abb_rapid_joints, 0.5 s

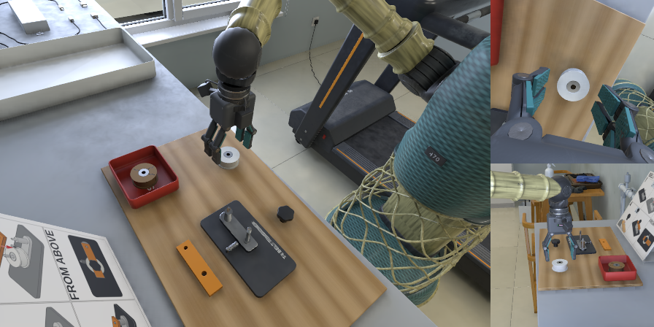R joints 129 38 55 99 -62 -78 -55, 756 -185 914, 1 -1 -100, -97 -24 0, 79. Torso joints 425. Camera 980 260 1397, -36 -58 -73, -90 43 10
MoveAbsJ [129.0,37.7,54.9,98.8,-61.9,-78.3,-54.9], vmax, fine, tool0;
g_MoveTo 78.7;
Set_torso [425.4];

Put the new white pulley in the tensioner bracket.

MoveAbsJ [128.7,37.9,54.8,99.1,-61.7,-78.0,-55.3], vmax, fine, tool0;
g_MoveTo 72.7;
